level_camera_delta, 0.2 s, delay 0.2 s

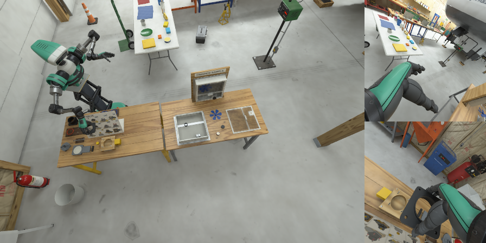R -1014 1428 669, 0 100 1, 18 1 -98, 96, tips 15 -17 121, 21 108 123, 4 108 124, -13 108 121, -28 102 103. L -878 1274 1459, 87 46 -19, -17 -10 -98, 96, tips 15 12 123, 21 -106 124, 4 -106 125, -13 -107 122, -28 -104 102. Base. Camera 1757, -6 89 45, 100 7 0

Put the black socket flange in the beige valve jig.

R499499500500500500499t499522505i499493502m500494501r500498501l500500500 L499499500500500500500 B534512491
